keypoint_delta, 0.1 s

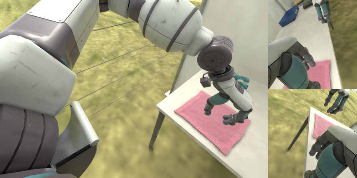R 484 418 -81, 1 100 0, -40 0 92, 43, tips 21 27 153, 30 90 155, 6 90 154. L 330 379 221, 1 100 0, -85 1 52, 43, tips 21 -26 153, 30 -90 155, 6 -90 155. Base. Head 52 46. Camera 543, 0 72 70, 100 0 0

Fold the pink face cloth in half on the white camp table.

R500500500502500496499500504t500500500i500500500m500500500 L500500500496500502504500497t500500500i500500500m500500500 B500509500
